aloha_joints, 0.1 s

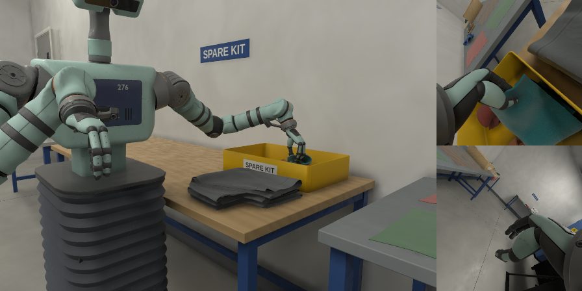R joints 41 34 -25 140 69 -150 115, 450 -169 221, 31 -4 -95, 94 -14 31, 37, tips 13 14 104, 17 64 105, 3 64 105. L joints -20 53 51 93 101 -99 -1, 254 654 102, -13 3 -99, -99 -1 13, 2, tips 13 -31 104, 17 -46 105, 3 -46 105. Torso joints 249. Base. Camera 972 -360 349, -75 65 -16, 66 75 0
[-0.347, 0.917, 0.885, 1.616, 1.770, -1.723, -0.021, 0.03, 0.013, -0.031, 0.104, 0.017, -0.046, 0.105, 0.003, -0.046, 0.105, 0.707, 0.597, -0.441, 2.449, 1.212, -2.615, 2.000, 0.46, 0.013, 0.014, 0.104, 0.017, 0.064, 0.105, 0.003, 0.064, 0.105, 0.249, 0.000, 0.000, 0.000]

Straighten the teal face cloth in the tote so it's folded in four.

[-0.388, 0.895, 0.938, 1.642, 1.808, -1.724, -0.039, 0.00, 0.014, -0.047, 0.098, 0.017, -0.036, 0.101, 0.004, -0.040, 0.102, 0.707, 0.597, -0.442, 2.449, 1.212, -2.615, 2.000, 0.46, 0.013, 0.015, 0.104, 0.017, 0.064, 0.105, 0.003, 0.064, 0.105, 0.249, 0.000, 0.000, 0.000]
